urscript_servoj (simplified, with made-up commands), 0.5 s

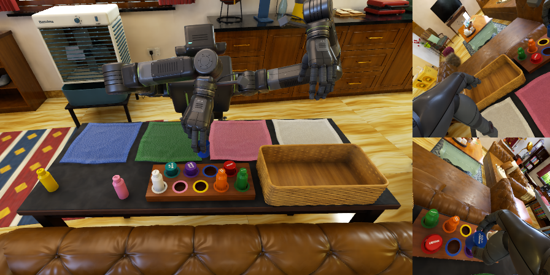R joints 146 9 -86 83 -100 103 -92, 601 12 155, 0 -1 -100, 95 -32 0, 31, tips 15 23 124, 24 69 125, 7 69 125, -10 43 56, -22 42 51. L joints 160 67 -74 104 99 -111 39, 457 343 258, 0 0 -100, -100 1 0, 96, tips 15 12 123, 21 -106 124, 4 -106 125, -13 -107 122, -28 -104 102. Torso joints 36. Base. Camera 1077 21 572, -77 0 -64, 1 100 -2
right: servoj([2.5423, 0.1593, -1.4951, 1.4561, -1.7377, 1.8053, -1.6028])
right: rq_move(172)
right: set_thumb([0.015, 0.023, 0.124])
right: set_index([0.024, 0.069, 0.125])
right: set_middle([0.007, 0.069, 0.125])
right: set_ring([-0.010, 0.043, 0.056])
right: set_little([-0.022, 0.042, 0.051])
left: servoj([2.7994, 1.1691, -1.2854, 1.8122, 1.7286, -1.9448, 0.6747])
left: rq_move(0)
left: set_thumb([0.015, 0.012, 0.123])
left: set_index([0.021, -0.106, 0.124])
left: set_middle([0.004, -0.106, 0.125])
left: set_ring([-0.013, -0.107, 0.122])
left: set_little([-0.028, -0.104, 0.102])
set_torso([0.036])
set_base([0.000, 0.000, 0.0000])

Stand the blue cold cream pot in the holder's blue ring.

right: servoj([2.4541, 0.1310, -1.5501, 1.5436, -1.7959, 1.7543, -1.4725])
right: rq_move(211)
right: set_thumb([0.016, 0.037, 0.121])
right: set_index([0.023, 0.062, 0.123])
right: set_middle([0.006, 0.062, 0.123])
right: set_ring([-0.011, 0.043, 0.055])
right: set_little([-0.021, 0.042, 0.050])
left: servoj([2.7998, 1.1685, -1.2852, 1.8124, 1.7292, -1.9449, 0.6758])
set_base([0.000, 0.000, -0.0001])
